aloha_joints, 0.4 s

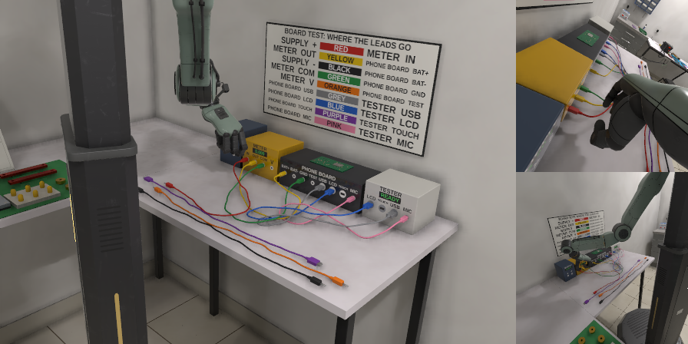R joints -73 26 61 -26 -111 143, 320 441 81, 11 9 -99, 32 -95 -5, 19, tips 22 30 129, 23 83 130, 8 53 89, -13 49 80. Torso joints 801. Base. Camera -195 -1003 643, 36 85 -38, 93 -38 3
[-1.283, 0.458, 1.063, -0.452, -1.930, 2.500, 0.17, 0.022, 0.030, 0.129, 0.023, 0.083, 0.130, 0.008, 0.053, 0.089, -0.013, 0.049, 0.080, 0.801, 0.000, 0.000, 0.000]

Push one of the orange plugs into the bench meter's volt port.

[-1.455, 0.242, 1.401, -0.561, -1.963, 2.291, 0.17, 0.023, 0.029, 0.129, 0.023, 0.083, 0.130, 0.008, 0.053, 0.089, -0.013, 0.049, 0.080, 0.801, 0.000, 0.000, 0.000]
